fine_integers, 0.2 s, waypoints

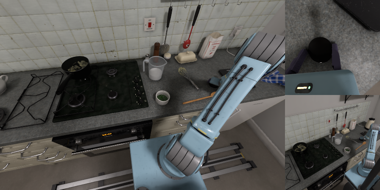R 435 -483 14, 45 -43 -78, -68 -74 1, 72. Base. Camera 14 171 597, 60 -11 -79, -19 -98 0
43467,-48279,1442,25657,-9956,8923,7200,0,0,0

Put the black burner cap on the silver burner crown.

43431,-48263,1439,25594,-10063,8900,7200,0,21,0
